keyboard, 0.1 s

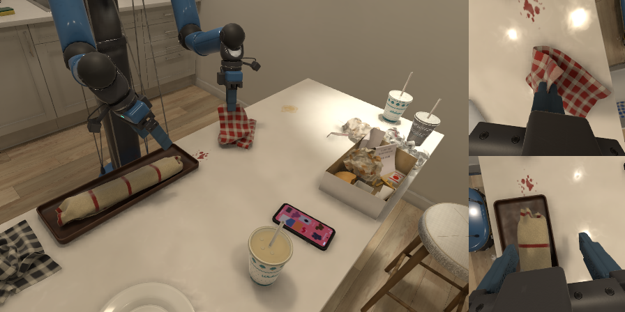R -169 484 655, 44 88 19, 71 -21 -68, 94. L 35 513 901, 7 97 -25, -23 26 94, 3. Base. Camera 1560, 6 63 78, 100 -9 0

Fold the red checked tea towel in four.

L> d3 r9 s3 k1 e2 x3
